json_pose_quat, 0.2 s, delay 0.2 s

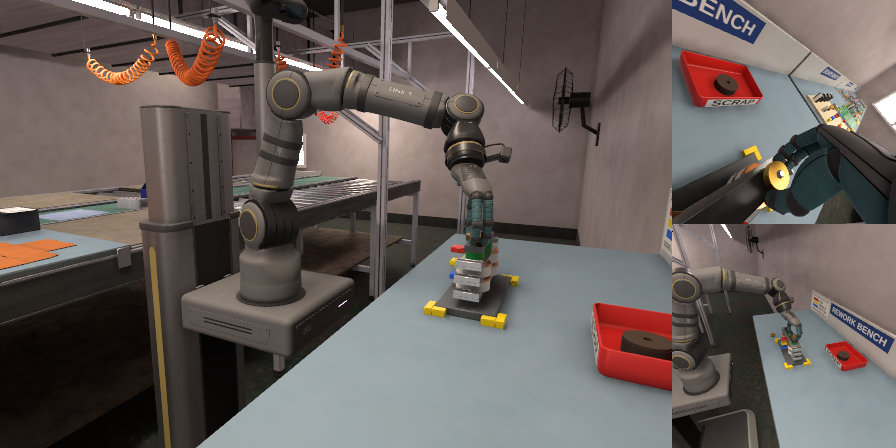R 481 -25 117, 0 0 -100, 37 -93 0, 26, tips 7 19 104, 21 58 106, 4 58 105. Base. Camera 582 -698 258, -45 87 -19, 89 46 0
{"arm": {"position": [0.481, -0.025, 0.117], "rotation": [0.002, -0.982, -0.187, -0.003], "gripper": 0.026, "thumb": [0.007, 0.019, 0.104], "index": [0.021, 0.058, 0.106], "middle": [0.004, 0.058, 0.105]}, "base": [0.000, 0.000, 0.000]}

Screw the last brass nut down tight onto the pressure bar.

{"arm": {"position": [0.481, -0.026, 0.137], "rotation": [0.002, -0.983, -0.186, -0.002], "gripper": 0.046, "thumb": [0.012, 0.010, 0.104], "index": [0.018, 0.069, 0.105], "middle": [0.004, 0.068, 0.105]}}
